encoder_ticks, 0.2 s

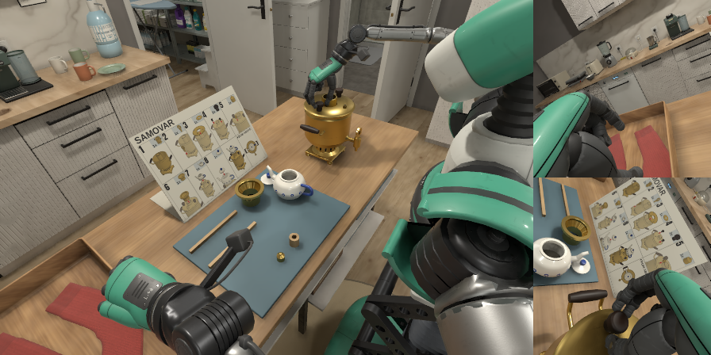R joints 129 73 -117 102 113 -58 -23, 506 -290 244, 0 -1 -100, 69 72 -1, 27, tips 15 26 125, 24 68 125, 6 68 126, -10 40 66, -21 39 59. L joints 108 125 -93 132 71 -36 34, 412 455 280, 49 -10 -86, -85 -25 -46, 32, tips 16 -14 124, 15 -79 126, 6 -44 74, -10 -40 66, -21 -39 60. Torso joints 266. Base. Camera 95 520 699, 48 -59 -65, -80 -59 -6
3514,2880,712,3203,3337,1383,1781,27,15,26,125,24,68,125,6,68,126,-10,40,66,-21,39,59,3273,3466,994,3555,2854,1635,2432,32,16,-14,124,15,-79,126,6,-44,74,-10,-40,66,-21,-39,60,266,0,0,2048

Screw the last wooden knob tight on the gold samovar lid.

3437,2820,768,3076,3508,1277,1449,22,15,31,124,24,69,125,7,68,125,-10,40,65,-21,39,58,3273,3467,995,3555,2854,1635,2432,32,16,-14,124,15,-79,126,6,-44,74,-10,-40,65,-21,-39,59,266,0,0,2048
